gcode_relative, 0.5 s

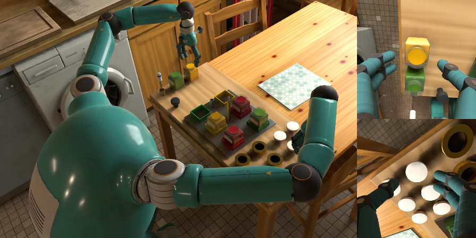R 600 -322 821, 0 0 -100, -87 50 0, 57, tips 0 -38 146, 12 36 146, -12 36 146. L 585 309 863, -1 1 -100, 1 -100 -1, 70, tips 0 44 145, 12 -43 146, -12 -43 147. Base. Camera -91 -668 1747, 35 60 -73, 79 -60 -11

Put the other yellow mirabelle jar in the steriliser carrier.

T2 G91 G1 X-0.3 Y-0.7 Z-30.5 A-0.3 B0.3 C-0.7 S59.4
T2 M100 (thumb) 0.0 -5.3 0.0
T2 M100 (index) 0.0 4.9 0.0
T2 M100 (middle) 0.0 4.5 0.0
